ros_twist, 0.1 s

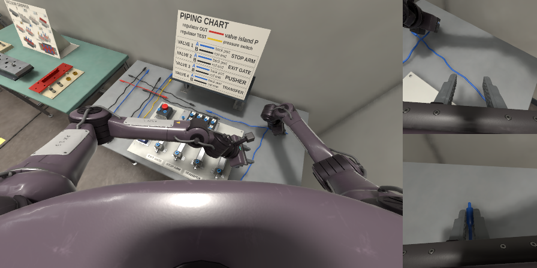R 506 -455 860, -7 -66 -75, -98 17 -6, 11. L 321 -197 995, 8 -71 -70, -99 -11 0, 44. Base. Head 0 62. Camera 121 -2 1563, 47 0 -88, 0 -100 0

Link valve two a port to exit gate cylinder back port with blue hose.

right_twist: {linear: {x: 0.134, y: -0.031, z: 0.096}, angular: {x: 0.34, y: -0.55, z: 0.28}}
right_gripper: {position: 0.000}
left_twist: {linear: {x: 0.000, y: 0.000, z: 0.000}, angular: {x: 0.00, y: 0.00, z: 0.00}}
left_gripper: {position: 0.044}
cmd_vel: {linear: {x: 0.000, y: 0.000}, angular: {z: 0.00}}
head: {pan: 0.00, tilt: 0.00}
